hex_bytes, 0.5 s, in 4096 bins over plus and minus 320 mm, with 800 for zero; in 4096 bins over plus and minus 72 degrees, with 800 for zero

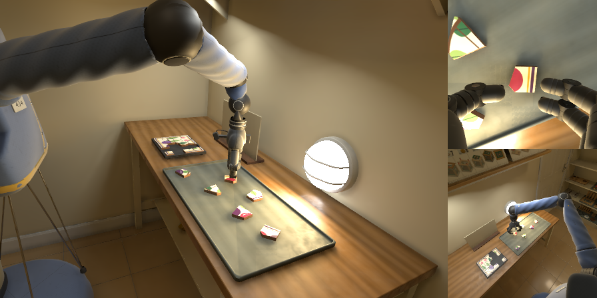R 69 475 965, 0 100 0, 7 0 100, 47, tips 0 -35 159, 15 34 161, -15 34 161. Base. Camera 519, 3 37 93, 100 -7 0

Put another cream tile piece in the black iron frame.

7FF7FC893800800800B11800800800800800800800800800800800800
